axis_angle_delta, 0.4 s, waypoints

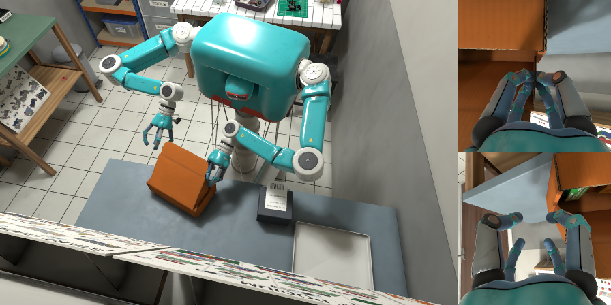R 451 -182 908, 74 0 -68, 54 60 59, 50, tips 0 -32 123, 32 0 123, 0 31 123, -32 0 123. L 489 77 886, 87 -4 -50, -33 71 -62, 1, tips 0 7 122, 6 0 122, 0 -7 122, -7 0 123. Base. Camera 821 360 1747, -47 -27 -84, -48 88 -2

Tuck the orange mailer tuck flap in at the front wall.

right position: 2.4 -0.5 -0.1; rotation: 0.72 0.63 -0.29 28.7; gripper: 5.1; thumb: 0.0 -0.1 0.0; index: 0.0 0.0 0.0; middle: 0.0 0.1 0.0; ring: 0.0 0.0 0.0
left position: 0.0 0.0 0.0; rotation: 0.78 -0.50 0.37 0.4; gripper: 0.0; thumb: 0.1 -2.8 -2.4; index: -3.9 -0.1 -4.8; middle: 0.1 3.8 -4.1; ring: 3.9 -0.1 -4.6
base: 0.0 0.0 0.0
